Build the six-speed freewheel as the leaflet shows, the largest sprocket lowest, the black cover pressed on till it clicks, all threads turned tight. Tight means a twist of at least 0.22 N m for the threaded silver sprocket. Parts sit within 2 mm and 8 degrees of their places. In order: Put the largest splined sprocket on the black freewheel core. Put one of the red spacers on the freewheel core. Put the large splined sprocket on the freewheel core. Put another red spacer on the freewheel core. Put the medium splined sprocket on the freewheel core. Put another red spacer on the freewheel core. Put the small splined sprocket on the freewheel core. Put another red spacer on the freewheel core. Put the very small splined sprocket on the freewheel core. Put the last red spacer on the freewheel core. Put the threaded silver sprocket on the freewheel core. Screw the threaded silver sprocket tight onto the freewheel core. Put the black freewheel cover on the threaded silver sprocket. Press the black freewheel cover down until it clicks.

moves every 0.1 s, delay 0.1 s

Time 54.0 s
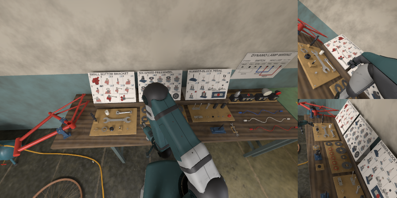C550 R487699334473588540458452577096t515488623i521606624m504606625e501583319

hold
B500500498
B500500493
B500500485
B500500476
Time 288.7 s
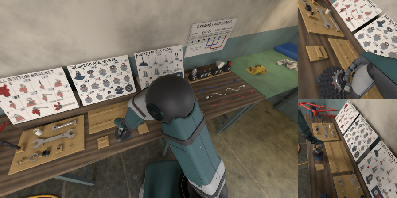C550 R451678330500600500426500568000t517540607i519552609m506543574e505547284

R500503500m500500497
R500504500m500500497
R500504500m500500497
R500505500t501508496i501493496
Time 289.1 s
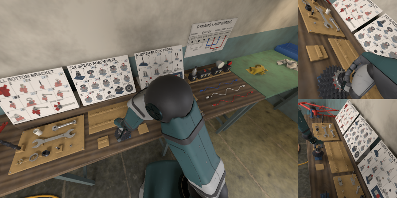C550 R451678330500600500427500568000t518540606i519551607m506543570e505548285

R501507500t502514491i503487492m500500498
R501508500t503517489i503485489m500500497
R501510499i501486491m500500497
R501511500i502486490m500500497
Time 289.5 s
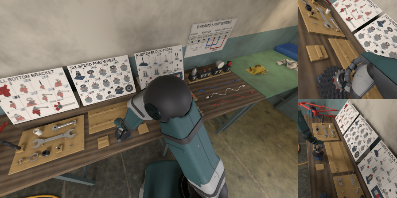C550 R450679330500600500427499568000t516541605i520550606m506543567e504548286

R501512501m500500497
Rm500501498
Rt504517491m500501498
R502512501m500501499
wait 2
R502507501t503514492i502488492
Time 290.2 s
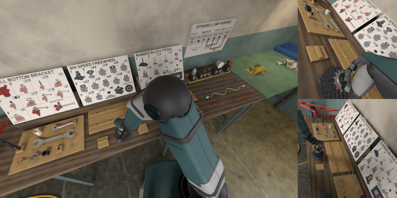C550 R450679330499600501427498568000t516540605i520549606m506545563e503548286

R502502501t502505498i500499498m500499505
R502497501t501493502i498511501m500500506
R501491501t501489502i498515502m500498508
R501486501i498513502m500500503
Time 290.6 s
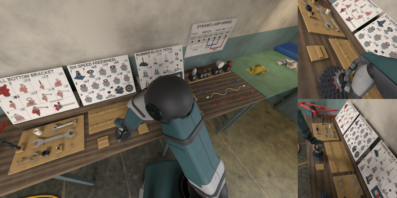C550 R451677329500600500426500568000t517536606i519558607m507544569e506547284

R501485501m500500502
R500490501m500501504
Rt500499500
R500500500
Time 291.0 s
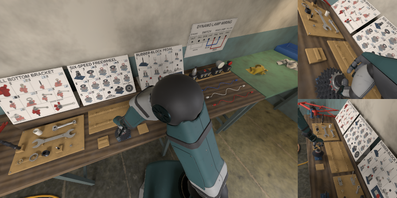C550 R451673330500600500426500568010t517530607i517565608m507544574e508545282

hold
R501498500t499494500i499505500
R501487500t498485504i498517505
R502475500500501500500t498482512i497523516
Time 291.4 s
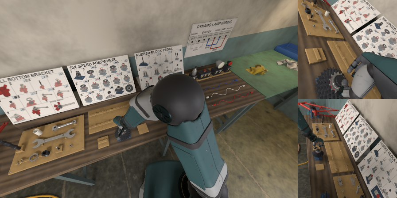C550 R451672330500600500426500568014t517526607i517568608m507544575e508545282

R509465502500502500500t499480517i499520516
R516461505500504500500t501487513
R525465509500506500500t502493506
R531472511500507500500t500499501
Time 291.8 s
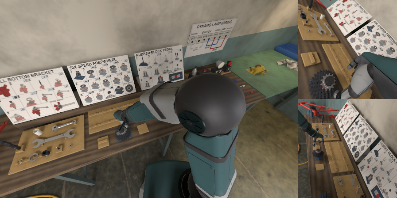C550 R455657331499600500429500571048t516504624i515591625m507544575e518538274

R530481510500507500500t500499500
R524487509500506499500t499499500
R514494506t499499500
R505498503
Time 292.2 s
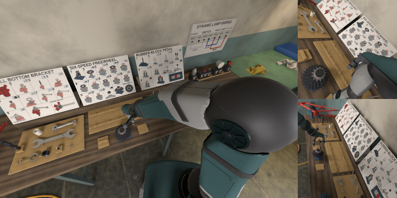C550 R466650335499600500436500577049t516503624i515591625m507544575e527535267

hold
hold
R501500500
hold
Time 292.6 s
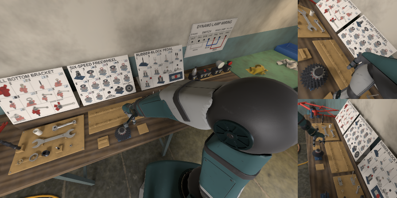C550 R467649335500600500436500577049t516503625i515591625m507544575e528535267

hold
hold
hold
hold
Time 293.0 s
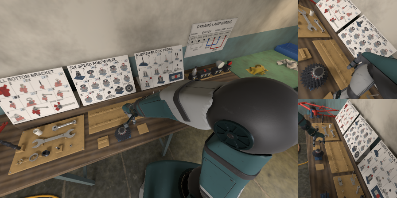C550 R467649335500600500436500577049t516503625i515591625m507544575e528535267

hold
hold
hold
hold
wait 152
done
